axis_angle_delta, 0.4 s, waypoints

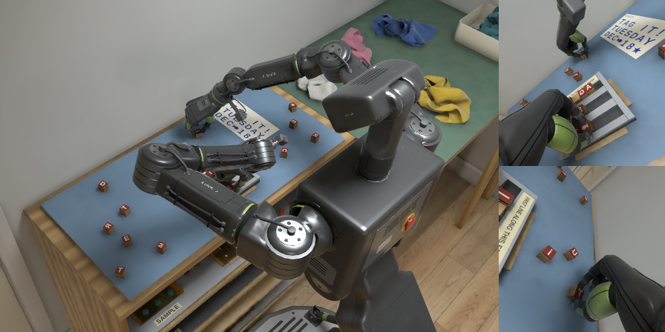R 642 -76 39, 23 -9 -97, 38 92 0, 8, tips 15 30 124, 15 62 126, 6 44 74, -10 40 66, -21 39 60. L 406 -2 54, -2 0 -100, -100 -2 2, 6, tips 16 -31 124, 16 -61 126, 7 -45 63, -10 -43 56, -22 -42 51. Base. Camera -299 727 1203, 46 -51 -73, -70 -71 6

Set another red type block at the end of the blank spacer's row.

right position: 0.0 0.0 0.2; gripper: 0.0; thumb: 0.2 1.4 -0.4; index: 0.2 -1.4 -0.5; middle: 0.0 0.0 -0.4; ring: 0.0 0.0 -0.5; little: 0.1 0.1 -0.5
left position: 0.0 0.0 -0.1; gripper: 0.0; thumb: 0.1 -0.7 -0.2; index: 0.1 0.8 -0.2; middle: 0.0 0.1 0.1; ring: 0.0 0.0 0.0; little: 0.0 0.0 0.0
base: 0.0 0.0 0.0
